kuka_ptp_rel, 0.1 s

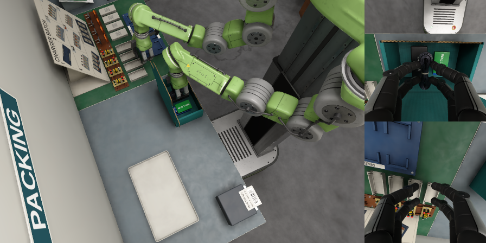R joints 38 -13 54 66 49 -125 -98, 433 -448 905, 14 0 -99, -26 97 -4, 24, tips 18 -20 146, 18 20 147, -18 20 147, -18 -20 147. L joints -56 4 64 28 41 -120 7, 350 -206 915, -1 2 -100, 0 100 2, 17, tips 19 17 146, 18 -16 146, -18 -17 146, -18 16 146. Torso joints 781. Base. Camera 530 280 1886, -13 -33 -93, -92 40 -2

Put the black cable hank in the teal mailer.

R: GRIP(24.2)
L: PTP_REL {A1 -0.22, A2 1.64, A3 -2.95, A4 -0.50, A5 -1.42, A6 2.67, A7 -1.21}
L: GRIP(2.5)
